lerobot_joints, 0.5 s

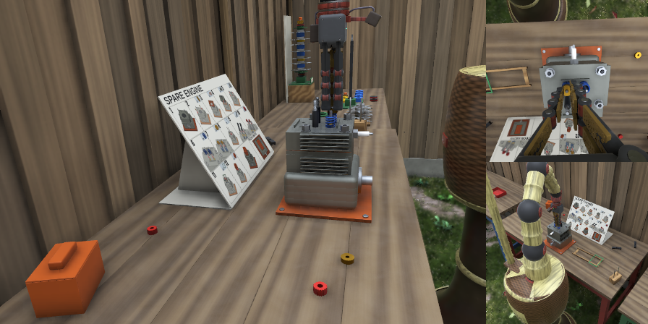R joints -29 9 36 96 0 40 29, 478 252 227, 0 0 -100, 0 100 0, 12. Torso joints 272. Base. Camera 405 1088 381, 31 -89 -33, -95 -31 -7
{"j1.pos": -29.4, "j2.pos": 8.6, "j3.pos": 35.6, "j4.pos": 96.1, "j5.pos": -0.2, "j6.pos": 39.8, "j7.pos": 29.3, "grip.pos": 9, "t1.pos": 271.9, "forward.pos": 0.0, "left.pos": 0.0, "turn_left.pos": 0.0}

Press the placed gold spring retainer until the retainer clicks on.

{"j1.pos": -29.4, "j2.pos": 8.0, "j3.pos": 35.4, "j4.pos": 96.6, "j5.pos": -0.1, "j6.pos": 40.2, "j7.pos": 29.3, "grip.pos": 9, "t1.pos": 271.0, "forward.pos": 0.1, "left.pos": 0.1, "turn_left.pos": 0.0}
